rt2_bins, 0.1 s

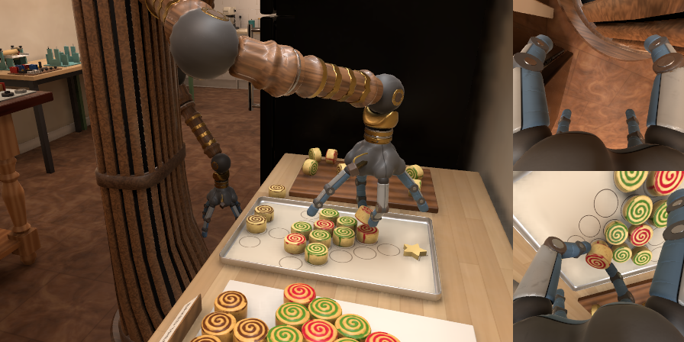R 615 -348 966, -2 0 -100, -31 95 1, 45, tips 0 -33 179, 135 0 166, 0 32 179, -135 0 166. L 65 298 524, -1 0 -100, -47 -88 0, 195, tips 0 110 179, 110 0 179, 0 -110 179, -110 0 179. Base. Camera 540 -1284 1442, -19 91 -38, 98 20 0

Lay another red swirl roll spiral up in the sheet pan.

0 122 116 127 127 131 95 216 128 128 128 128 128 128 128 128 128 128 128 128 128 128 128 128 128 128 0 128 128 128 128 128 128 128 128 128 128 128 128 128 128 128
